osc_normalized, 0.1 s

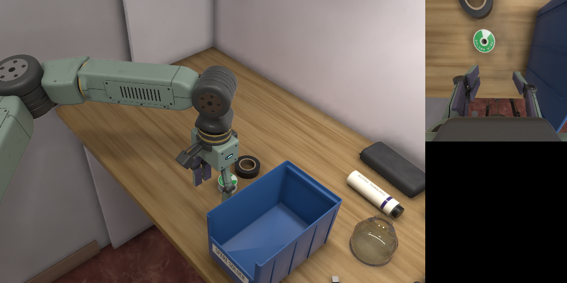R 651 -232 821, 0 0 -100, -45 -89 0, 68. Camera 115 -456 1478, 68 29 -67, 39 -92 0

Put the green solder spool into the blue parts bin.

[0.000, 0.000, 0.000, 0.000, 0.000, 0.000, -0.13]
